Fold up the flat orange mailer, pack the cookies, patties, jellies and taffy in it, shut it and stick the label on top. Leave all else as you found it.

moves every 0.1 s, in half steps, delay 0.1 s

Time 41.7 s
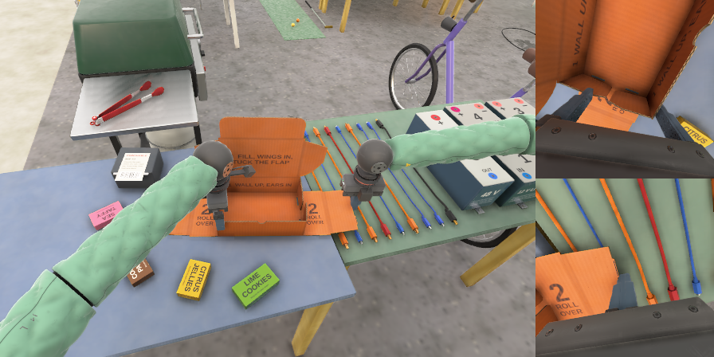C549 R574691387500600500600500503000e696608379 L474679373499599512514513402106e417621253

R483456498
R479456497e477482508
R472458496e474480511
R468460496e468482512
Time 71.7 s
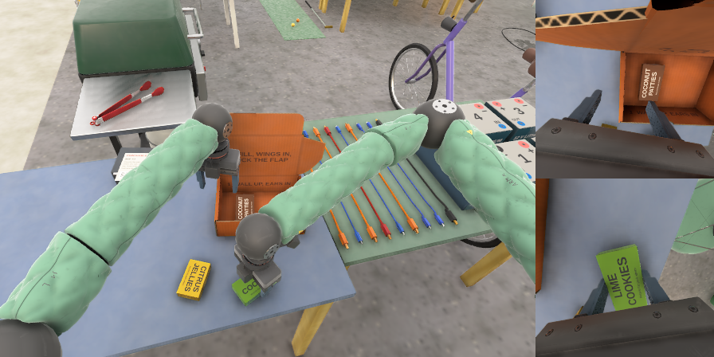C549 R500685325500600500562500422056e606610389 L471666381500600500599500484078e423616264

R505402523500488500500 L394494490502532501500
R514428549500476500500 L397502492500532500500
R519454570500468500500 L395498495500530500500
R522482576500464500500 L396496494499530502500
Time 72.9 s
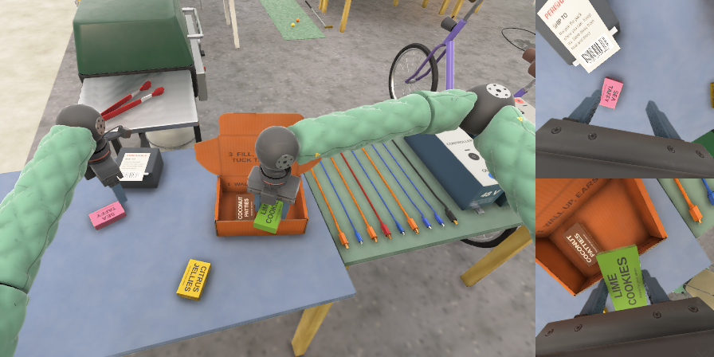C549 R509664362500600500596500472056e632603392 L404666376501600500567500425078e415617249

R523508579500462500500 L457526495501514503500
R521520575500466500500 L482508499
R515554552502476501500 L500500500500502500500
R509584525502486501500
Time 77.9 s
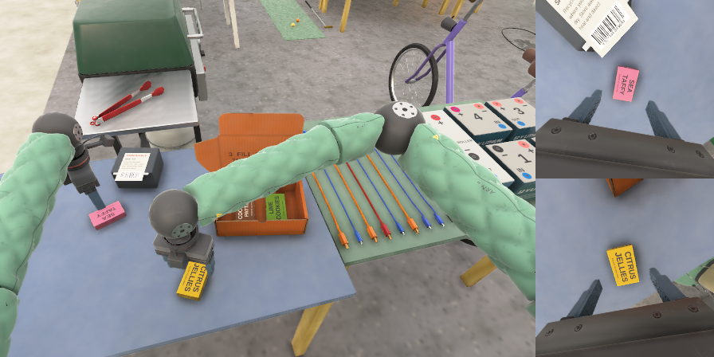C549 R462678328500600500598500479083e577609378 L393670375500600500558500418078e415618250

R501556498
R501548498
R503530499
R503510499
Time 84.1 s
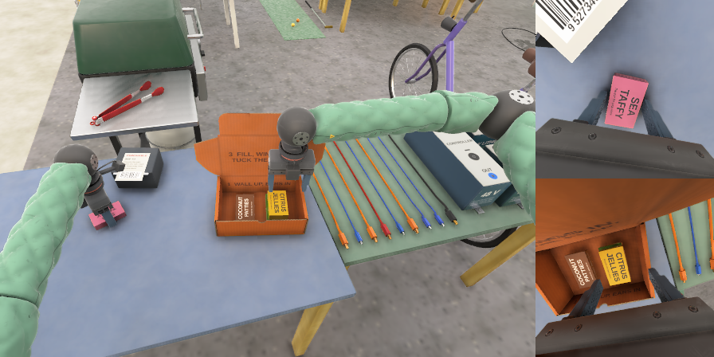C549 R522665383500600500600500504080e647607392 L394693375500600500560500420051e416628249

R572486498
hold
hold
hold
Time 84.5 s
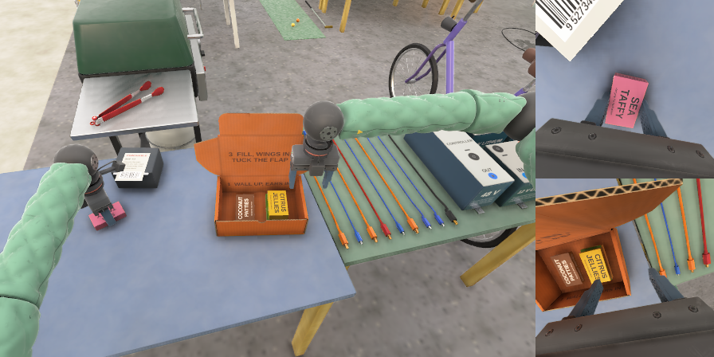C549 R534663382500600500600500505080e660606390 L394693375500600500560500420049e416628249

hold
hold
R549490497 L503452499
R593484496e582502483 L503406499e507462520
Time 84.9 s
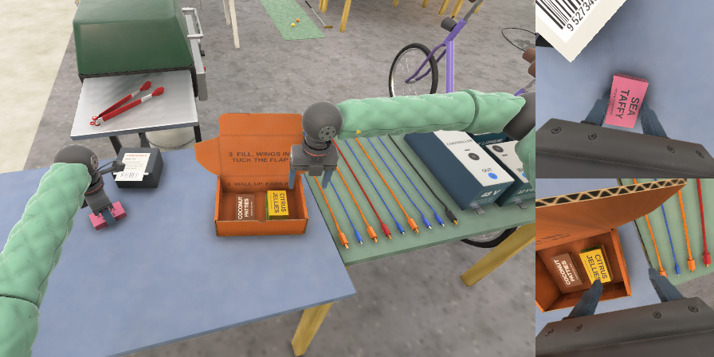C549 R534663382500600500600500505080e660606390 L394693375500600500560499420049e416628249

R618480496e605500475 L505376498e505450516
R617480495e600504470 L513380498502498501500e509454521
R610484499e595510468 L536406501500490500500
R598486499 L563428505500480500500
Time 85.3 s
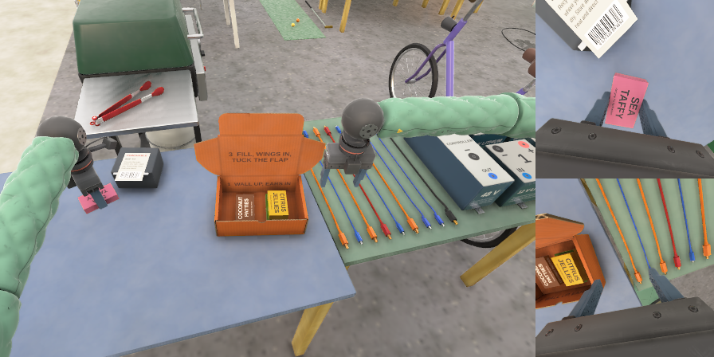C549 R558659382499600500600501504080e682606385 L395670375500600501561500421049e415618248

R567490498 L592460507500474500500
R529494497 L605484505500470500500
L612498504498468499500e512506527
L612502504498468499500e515504527
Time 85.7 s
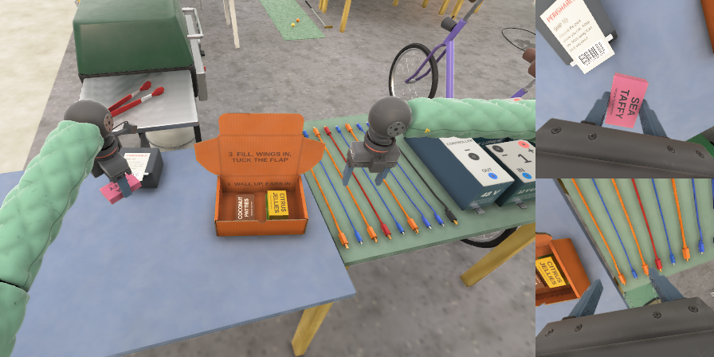C549 R570658382500600500600500505080e696607379 L415663376499600500575501434049e415615249

R499496497e490504506 L613500505501468498500e519506528
L613500505501468498500e517510532
L613492505501468498500
L614498503500466500500
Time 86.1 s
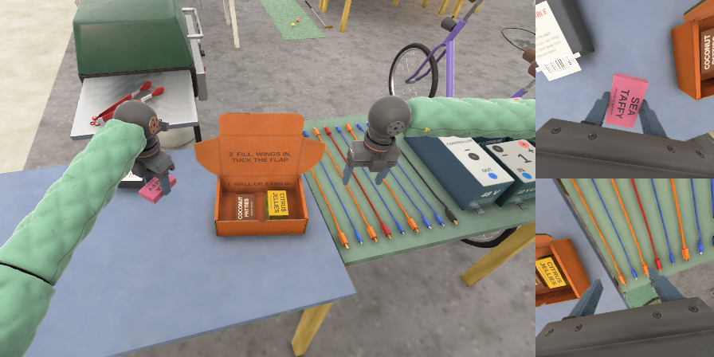C549 R570658382500600500600500504080e696607379 L438663378500600500588500453049e417614252

L612500504500466500500
L613498505501468498500e528508549
L613500505501468498500e530506550
L613498505500468500500e533504552
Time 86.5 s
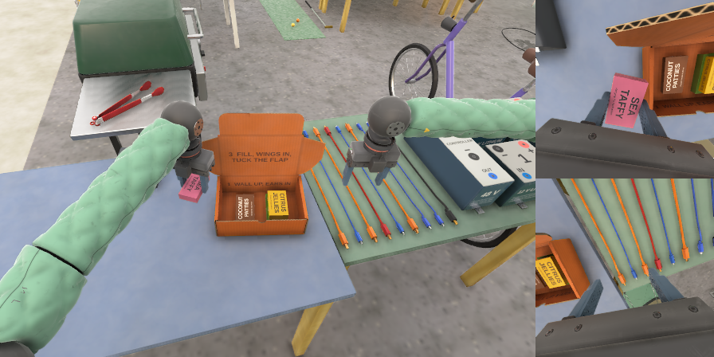C549 R570658382500600500600500504080e696607379 L461664380500600500597501475049e420615258

L610496503500468500500e536506556
L607504504499468497500e537514554
L593526505501474498500e533522548
L572560501500480500500e530538541
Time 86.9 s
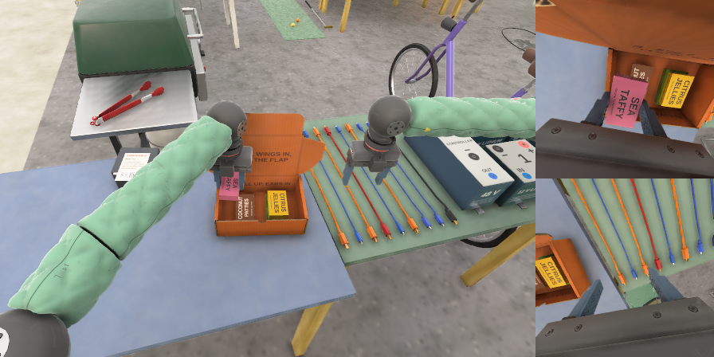C549 R570658382500600500600500504080e696606379 L484664381500600500600500498049e426615267

L539582499500488500500e519552524
L513592498e511554513
L499576497
L499552497
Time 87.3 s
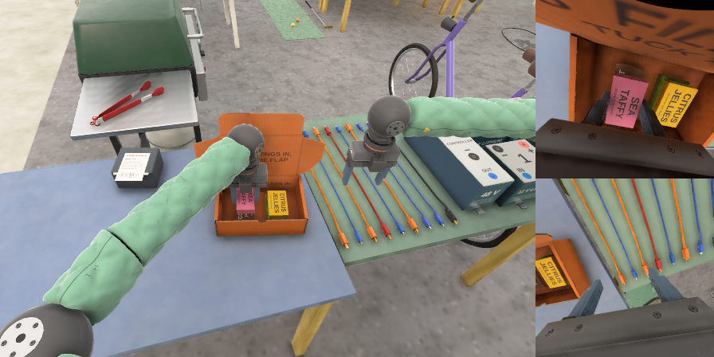C549 R569658382500600500600500504080e695606379 L492682381499600500600501505049e429623271

L499520497
L500508496
L499498497
hold
hold
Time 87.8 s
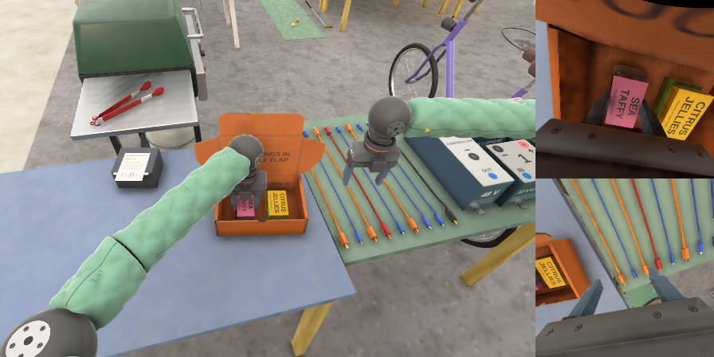C549 R570658382500600500600500504080e696607379 L492687381500600500600500505049e429627271

hold
hold
R497496496 L496498498
hold
L496498498
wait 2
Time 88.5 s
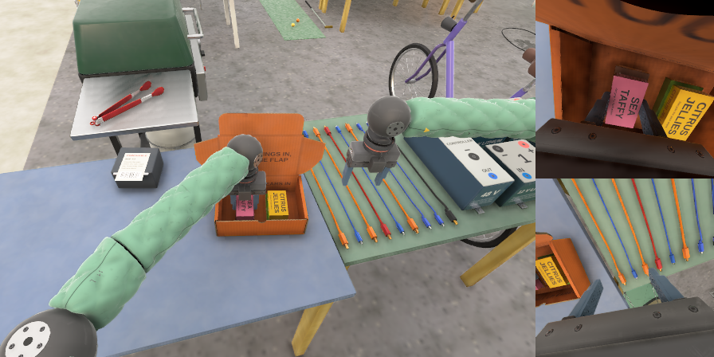C549 R569658382500600500600500504080e695607379 L491687382500600500600500505049e429627271

R482486513503492515520 L499498497500500500540
R467476527504486530500 L499498497500500500540
R459470537505484537500 L499498497500500500540
R461470534505484537500 L501494498500500500534
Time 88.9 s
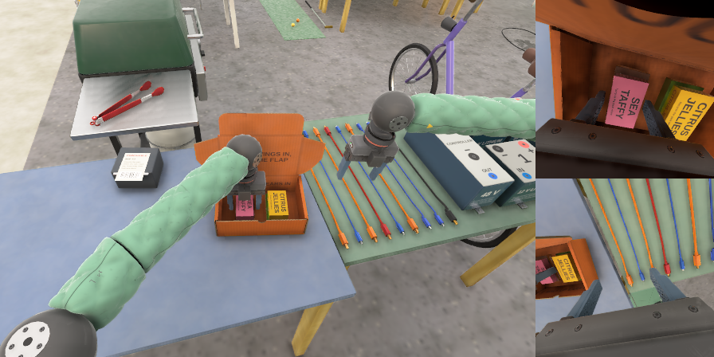C549 R565655386487599501599513511095e697608378 L491687382500600500600500505077e429627271

R459468533505484537500 L499488497
R459468533505484537500 L499476497
R458468534505484537500e509512496 L499444497
R459468533505484537500 L497412496
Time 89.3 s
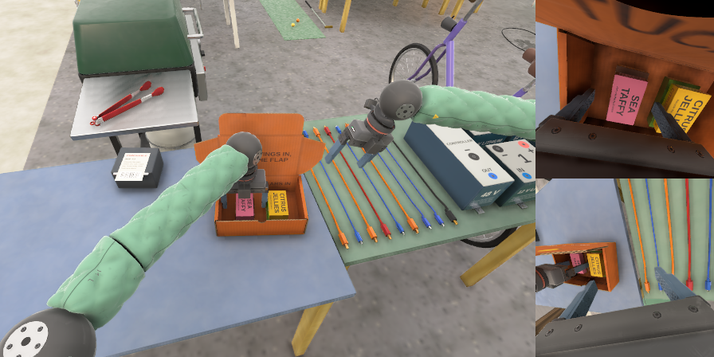C549 R557650394461592501590537523100e702611376 L491684382500600500600500505100e429626271

R459466533505484537500 L486398497501500494500
R462468532505484537500 L467406493501500489500e489472487
R462466532506486535500 L440428492502500480500e479488472
R464470528505486532500 L421444491501500473500
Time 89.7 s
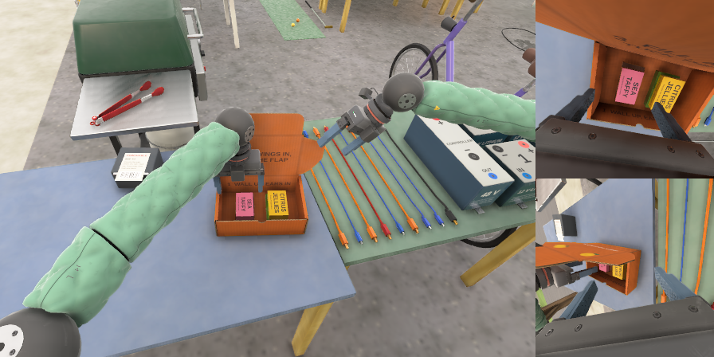C549 R549643401439579498574558534100e704613375 L487666381505600500600495505100e427619269

R475478516504492523500 L408458489501500469500
R490488506 L407462490502500467500
R498492499501500503500 L412462495504502468500
L419462502505504466500
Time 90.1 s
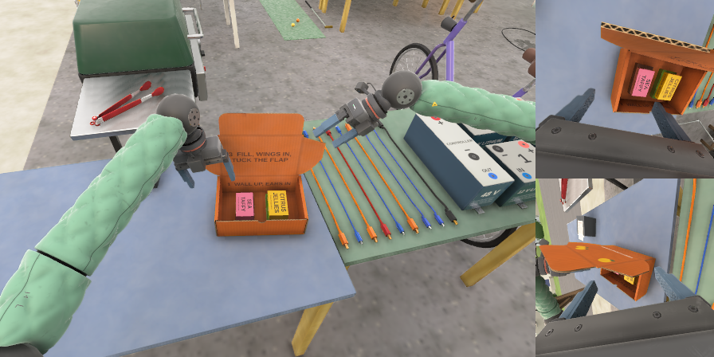C549 R544640405430571497565566538100e705616375 L468657380527596501596473505100e420621259

L438460514507508467500e504520505
L461462526510512469500e515516526
L483464539513516473500e526514544
L494466545516520475500
